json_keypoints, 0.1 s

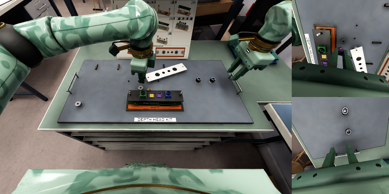R 497 -359 112, 0 2 -100, 100 0 0, 33. L 477 14 107, 1 0 -100, 98 -19 1, 15. Base. Head 0 58. Camera 172 0 452, 53 0 -85, 0 -100 0
{"right": {"points": [496.6, -360.9, 231.8, 470.2, -358.9, 111.8, 523.0, -359.1, 111.8]}, "left": {"points": [476.0, 13.5, 226.5, 493.8, 10.4, 106.6, 459.6, 17.0, 106.5]}, "base": [0.0, 0.0, 0.000], "head": [0.000, 1.013]}

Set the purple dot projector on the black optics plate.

{"right": {"points": [496.5, -361.0, 231.8, 470.2, -359.0, 111.8, 523.0, -359.2, 111.9]}, "left": {"points": [442.0, -25.9, 233.4, 452.0, -26.9, 113.4, 432.1, -25.3, 113.4]}, "head": [-0.002, 1.010]}
